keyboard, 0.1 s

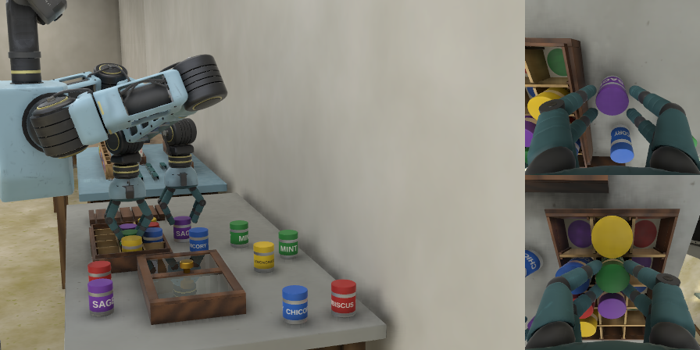R -319 434 1545, 0 100 0, -96 0 -28, 26, tips 19 -21 130, 19 22 131, -19 21 130, -19 -20 130. L -213 439 1696, 0 100 0, 96 0 27, 43, tips 18 30 131, 19 -29 131, -19 -29 131, -19 29 131. Base. Camera 502, 0 19 98, 100 1 0

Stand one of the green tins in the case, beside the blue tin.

R> s1 x15
